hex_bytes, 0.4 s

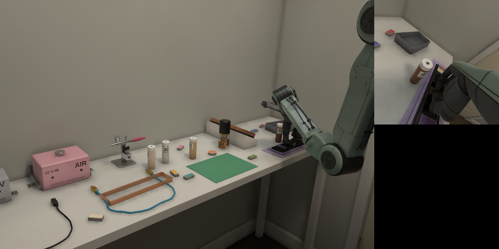R 470 483 1273, 0 100 0, 82 0 58, 4, tips 22 39 129, 25 70 131, 8 54 76, -13 52 68. Base. Camera 1280, 1 31 95, 100 -3 0

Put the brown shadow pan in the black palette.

800800800800800800EFC7FA7E5801801828805800800800800800800800800800
